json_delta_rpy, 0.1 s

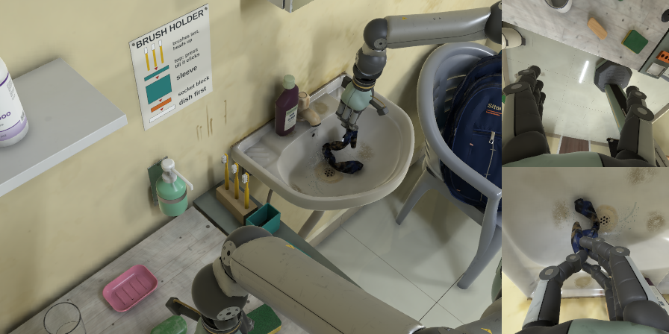R 592 -391 136, 10 -2 -100, 24 97 0, 0, tips 0 -5 144, 23 1 145, 0 11 149, -23 -2 146. L 460 446 338, 0 0 -100, 0 -100 0, 126, tips 0 76 145, 23 -74 147, 0 -74 147, -23 -74 147. Base. Camera 233 755 1259, 34 -57 -75, -85 -53 1

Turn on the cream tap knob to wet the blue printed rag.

{"right": {"position": {"x": -1.1, "y": 5.6, "z": -6.2}, "rotation": {"roll": -0.7, "pitch": -3.1, "yaw": 0.0}}}
